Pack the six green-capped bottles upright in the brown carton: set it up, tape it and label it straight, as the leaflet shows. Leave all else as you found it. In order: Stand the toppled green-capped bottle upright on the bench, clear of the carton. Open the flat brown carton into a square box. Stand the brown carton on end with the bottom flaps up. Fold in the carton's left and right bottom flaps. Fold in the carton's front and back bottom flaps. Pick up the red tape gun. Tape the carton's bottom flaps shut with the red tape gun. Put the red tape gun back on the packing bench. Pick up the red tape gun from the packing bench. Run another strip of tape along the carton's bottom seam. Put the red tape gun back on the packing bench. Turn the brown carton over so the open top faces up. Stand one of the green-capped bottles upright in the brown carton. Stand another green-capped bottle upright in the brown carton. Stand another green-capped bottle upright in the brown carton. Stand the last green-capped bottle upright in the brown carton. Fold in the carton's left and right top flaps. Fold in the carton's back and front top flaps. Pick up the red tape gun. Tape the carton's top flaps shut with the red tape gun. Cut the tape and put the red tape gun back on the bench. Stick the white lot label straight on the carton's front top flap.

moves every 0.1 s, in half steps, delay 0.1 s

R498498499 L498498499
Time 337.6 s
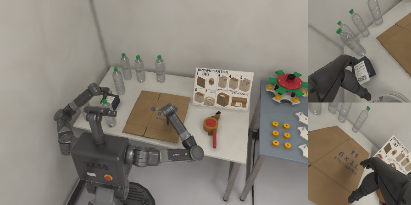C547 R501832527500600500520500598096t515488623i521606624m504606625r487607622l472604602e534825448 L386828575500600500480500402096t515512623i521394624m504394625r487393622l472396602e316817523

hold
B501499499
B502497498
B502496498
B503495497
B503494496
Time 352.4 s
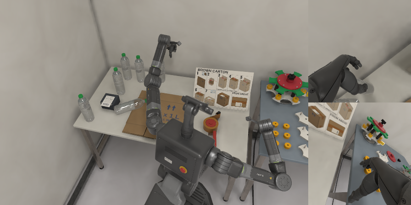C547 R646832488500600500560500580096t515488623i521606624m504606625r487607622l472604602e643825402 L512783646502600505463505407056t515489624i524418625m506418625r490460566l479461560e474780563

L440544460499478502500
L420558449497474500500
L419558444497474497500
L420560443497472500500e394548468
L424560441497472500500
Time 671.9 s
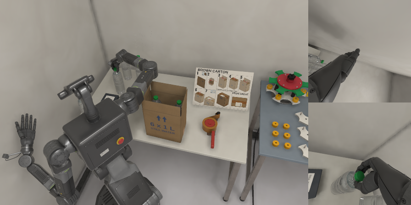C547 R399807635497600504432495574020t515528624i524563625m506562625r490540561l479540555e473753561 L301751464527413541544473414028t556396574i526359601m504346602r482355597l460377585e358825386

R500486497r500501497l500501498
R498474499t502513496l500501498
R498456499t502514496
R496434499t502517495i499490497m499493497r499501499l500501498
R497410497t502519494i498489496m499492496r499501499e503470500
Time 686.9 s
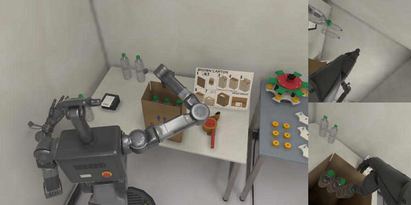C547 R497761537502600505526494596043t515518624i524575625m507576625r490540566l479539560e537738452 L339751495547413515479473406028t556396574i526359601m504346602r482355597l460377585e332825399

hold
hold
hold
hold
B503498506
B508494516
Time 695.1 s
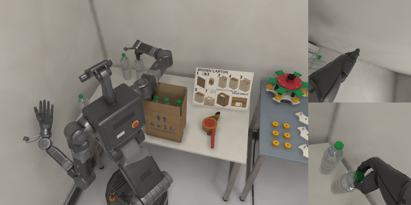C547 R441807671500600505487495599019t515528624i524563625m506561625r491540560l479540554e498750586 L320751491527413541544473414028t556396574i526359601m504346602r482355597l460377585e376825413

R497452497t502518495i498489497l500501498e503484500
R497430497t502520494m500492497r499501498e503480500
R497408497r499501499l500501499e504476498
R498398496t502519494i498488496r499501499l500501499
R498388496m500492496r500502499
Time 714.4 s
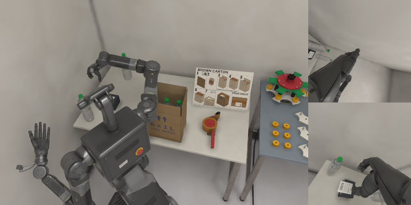C547 R375772570496600502414496550056t515511624i523583625m507583625r490541566l479539560e476743549 L327751447527413541544473414028t556396574i527360601m504346602r482355597l460377585e384824369

R401530484502510501500
R402530483502512501500e405502488
R403532481502512501500
R410530479502510501500
R442520485
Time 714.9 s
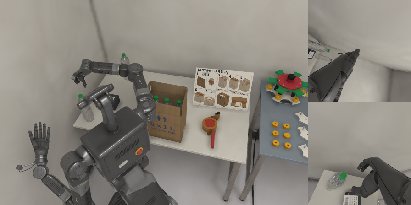C547 R348780565496600503419495559056t515511624i523583625m507583625r490541566l479539560e451745547 L327751447527413541544473414028t556396574i527360601m504346602r482355597l460377585e384824369

R481504495502504501500
hold
hold
hold
hold
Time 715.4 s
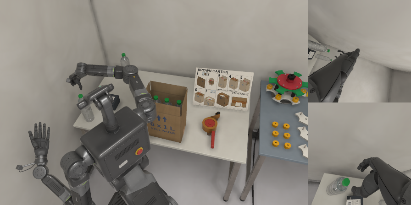C547 R343782564496600503421495561056t515511624i523583625m507583625r490541566l479539560e443746544 L327751447527413541544473414028t556396574i527360601m504346602r482355597l460377585e384824369

R501498498
R504496498
hold
hold
hold
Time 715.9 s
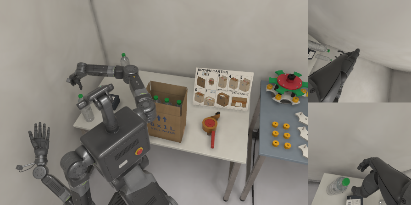C547 R344782564496600503421495561056t515511624i523583625m507583625r490541566l479539560e444746545 L327751447527413541544473414028t556396574i527359601m504346602r482355597l460377585e384824369

hold
R500544497
R501588496
R501602496498498499500e504544498
R501582498
R501564498
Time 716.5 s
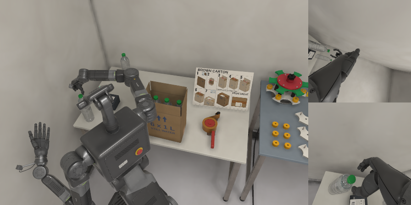C547 R344796563496600503420495560057t515511624i523583625m507583625r490541566l479539560e444752544 L327751447527413541544473414028t556396574i527359601m504346602r482355597l460377585e384824369

R503550497
R500526497
R501508498
hold
Rt500504500i500497500m500498500
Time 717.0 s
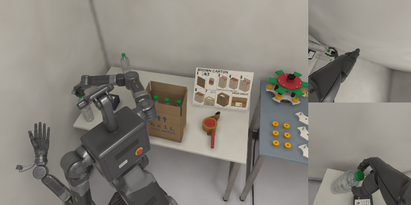C547 R344807563496600503420495560057t515511624i523583625m507583625r490541566l479539560e444758544 L327751447527413541544473414028t556396574i527359601m504346602r482355597l460377585e384824369

Rt500506500i500495500m500495500
Rt500506500
Rt500505500i500495500m500495500
Rt500504500i500495500m500495500
Ri500495500
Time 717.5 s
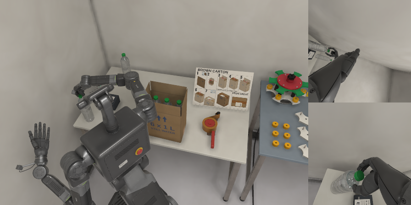C547 R344807563496600503420495560044t515518624i523577625m507577625r490541566l479539560e444758544 L327751447527413541544473414028t556396574i527359601m504346602r482355597l460377585e384824369

Rt500503500i500495500m500496500
Rt500503500i500495500m500496500
Rt500503500i500496500m500496500
Rt499504500i500495500m500496500
Ri500496500m500496500
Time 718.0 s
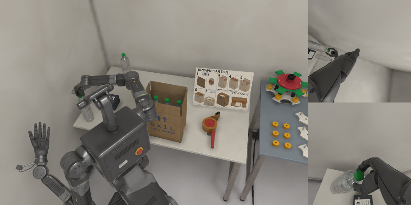C547 R344807563496600503420495560033t516522624i523569625m507571625r490541566l479539560e444758544 L327751447527413541544473414028t556396574i527359600m504346602r482355597l460377585e384824369

Rt500504500i500495500m500496500
Rt500504500i500501500m500496500
Rt500504500i500501500m500496500
Rt500504500m500496500
Rt500504500m500496500
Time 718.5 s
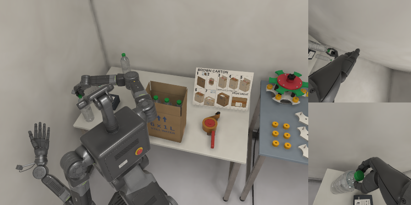C547 R344807563496600503420495560024t515527624i524568626m507565625r490541566l479539560e444758544 L327751447527413541544473414029t556396574i527359600m504346602r482355597l460377585e384824369

Rt500504500m500498500
Rt500505499i500496499m500498499
Rt501510497i499494499m499495498r500500497l500500497
Rt501515495i499492498m499493497l501500497
hold
Rt501515496i499491498m500493498r500500497l501501498
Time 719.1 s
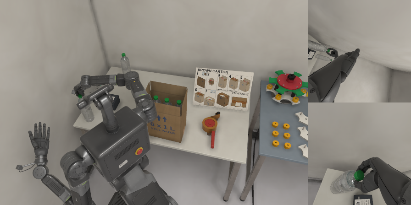C547 R344807563496600503420495560019t515530624i523567625m506562625r490541564l479539557e444758544 L327751447527413541544473414029t556396574i527359600m504346602r482355597l460377585e384824369

Rl501500498
Rr500500497l500500498
Ri499492498r500500497l500500498
R501494498
R501486498m500494497r500501497l500501498
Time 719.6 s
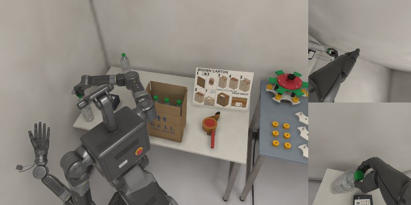C547 R344807563496600503420495560019t515530624i524566625m506561625r490540560l479540555e444758544 L327751447527413541544473414029t556396574i527359600m504346602r482355597l460377585e384824369

R501472498
R500452497t502517495i499491498m500493497l500501498
R501432498t502519494i498489497m500493497r499501499
R503412497t502520493m500492496r499501499
R501402498i498488496l500501499e493454502
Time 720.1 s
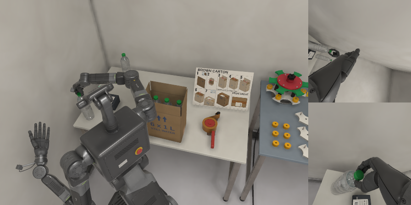C547 R344801563496600503420495560018t515531624i524567626m506561625r490541557l479541552e445755544 L327751447527413541544473414029t556396574i527359600m504346602r482355597l460377585e385824369

R501392498r500501499e492446501
R501386498e491446498
R501378498e488444495 Li500500499
R501380498e486438491
R501380498
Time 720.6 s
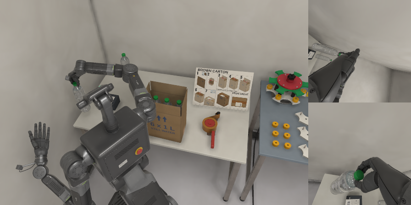C547 R343774563496600503420495560018t515531624i524566625m506561624r490543556l478542551e443742544 L327751447527413541544473414028t556396574i527359600m504346602r482355597l460377585e385824369

R503380497 Li500496495
R503380497
R503382497
R507386495500498500500
R513390490500496500500
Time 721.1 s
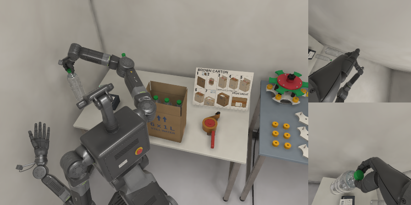C547 R343745563496600503420495560017t515531624i524566625m506561624r490543556l478542551e438727540 L327751447527413541544473414028t556396574i526360601m504346602r482355597l460377585e385824369

R524398484500492500500e501448480
R535406474502488501500e513452488
R546416468502484501500e529468496
R555426460500478500500e537474503
R567438452498474499500e549486510
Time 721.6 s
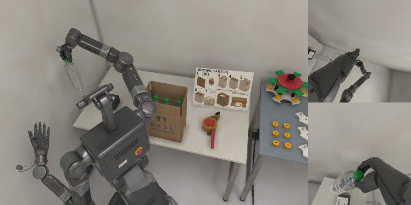C547 R350721559495600503415495553017t515531624i524566625m506561624r490543556l478542551e439715536 L327751447527413541544473414028t556396574i526360601m504346602r482355597l460377585e385824369

R574448447498472499500e557494514
R575458445500472500500e555498515
R568466447500476500500e548498512
R556474455498480499500e540502508
R545478465498482499500
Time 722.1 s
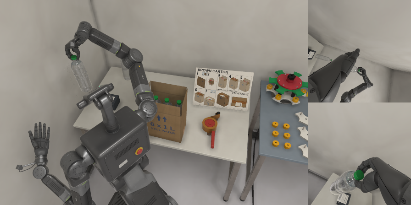C547 R367710546495600502405494531017t514532624i524566625m506561624r490543556l478542551e453713540 L327751447527413541544473414028t556396574i526360601m504346602r482355597l460377585e385824369

R534480472498486499500
R525486479498490499500t504519493i498488496m500493497
R513488488
hold
hold
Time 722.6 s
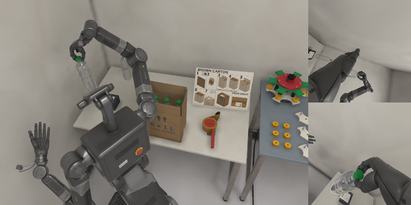C547 R376708540496600501402495520017t515532624i524567625m507561624r490543556l478542551e458714542 L327751447527413541544473414028t556396574i526360601m504346602r482355597l460377585e384824369

hold
hold
R503492497
R504492495
hold
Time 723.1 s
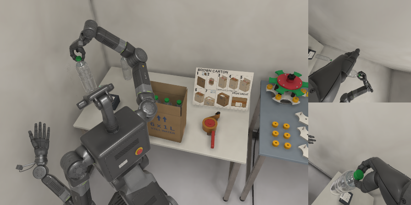C547 R376708540496600501402496520017t516532624i524567625m507561624r490543556l478542551e458714542 L327751447527413541544473414028t556396574i526360601m504346602r482355597l460377585e384824369

R502492494499500502500
hold
hold
hold
hold
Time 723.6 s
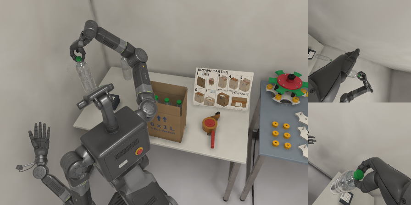C547 R376708539495600500402495520017t516532624i524567625m507561624r490543556l478542551e458714542 L327751447527413541544473414028t556396574i526359601m504346602r482355597l460377585e384824369

Rt501519493i498487496m499494498 B500500496
B500500484
B500500467
B500500451
B500501441
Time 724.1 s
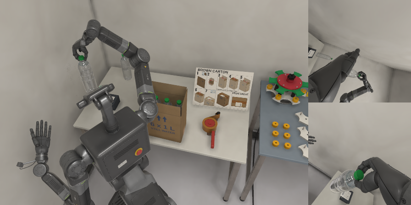C547 R381708542495600501403495525017t515532624i524567625m506561625r490543556l478542551e463714540 L328751452529413540539473412028t556396574i526359601m504346602r482355597l460377585e382824371

B499501435
B499500434
R501490496 B500500438
B500501447
B500501461
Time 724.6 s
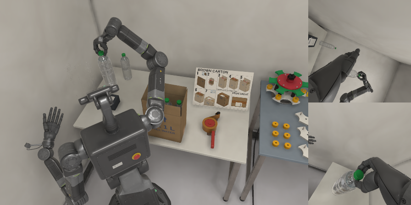C547 R410708551495600502412495547017t514532624i524567625m506560625r490543556l478542551e489714530 L337751475538413532518473405028t556396574i526359601m504346602r482355597l460377585e370824385

B500500478
hold
B500500499
B500500499
B500500496
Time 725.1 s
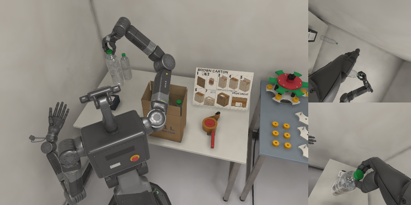C547 R419708552496600502416495554016t514532624i524567625m506560625r490543556l478542551e497714525 L341751483540413529510473404028t556396574i526359601m504346602r482355597l460377585e367824390

B500500494
B500500493
Rt504518494i498486496 B500500492
B500500490
B500500489
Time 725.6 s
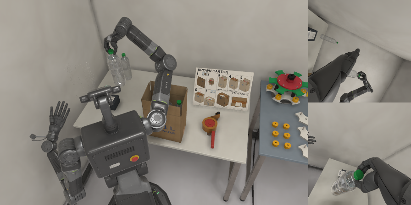C547 R422708552496600502417495555016t514532624i524567625m506560625r490543556l478542551e499714524 L342751485541413528508473404029t556396574i526359600m504346602r482355597l460377585e366824391

B500500488
B499500488
B499500486
B500500485
B500500484
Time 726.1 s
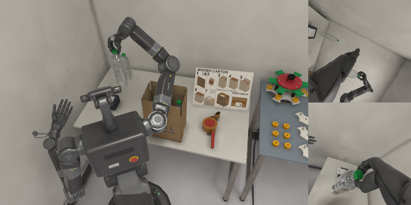C547 R428708553496600502420495559016t516532624i524567625m506559624r490543556l478542551e503714520 L345751489542413526504473404029t556396574i526359600m504346602r482355597l460377585e365824394

B500500484
B500501484
B500501483
B500500482
B500500482
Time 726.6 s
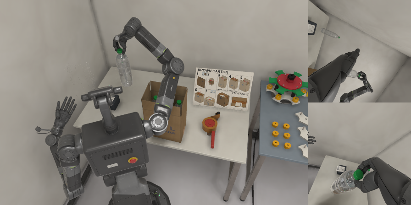C547 R435708553496600503423495564016t516532624i524567625m506559624r490543556l478542551e509714516 L349751494543413524498473404029t556396574i526359600m504346602r482355597l460377585e362824398

B500500482
Rt501518494m500497499 B500500483
B500500483
B500500483
B500500483
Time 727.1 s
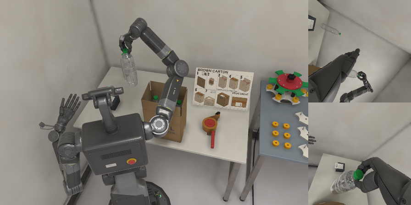C547 R444708552496600503428495569016t515532624i524567625m506559625r490543556l478542551e515714510 L354751499545413521492473404029t556396574i526359600m504346602r482355597l460377585e361824403

B500500483
B500500484
Rt503518494i497485495 B500500485
B500500486
B500500487
